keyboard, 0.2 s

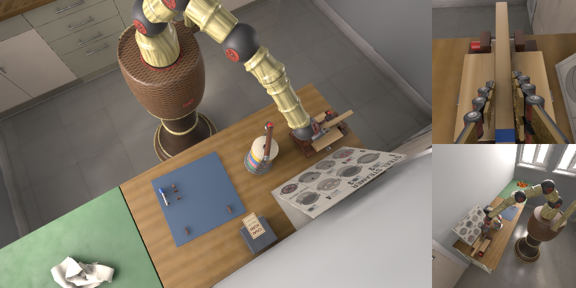R 498 1058 478, 59 73 35, 50 0 -86, 22. Base. Camera 1164, -1 94 35, 100 1 0

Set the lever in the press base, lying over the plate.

> z16
